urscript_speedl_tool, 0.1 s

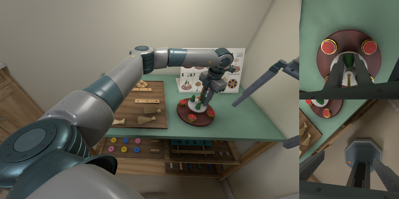R 290 256 192, -25 96 8, 60 22 -77, 128. L 308 485 498, 0 100 0, 38 0 -93, 26. Base. Head 40 43. Camera 566, 0 68 73, 100 0 0

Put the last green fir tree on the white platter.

speedl(in_tool([0.000, 0.000, 0.000, 0.00, 0.00, 0.00]), a=5) # right
rq_move(0) # right
speedl(in_tool([0.004, 0.002, -0.001, 0.00, 0.00, 0.00]), a=5) # left
rq_move(176) # left
set_base([0.000, 0.000, 0.00])
set_head([0.00, 0.00])
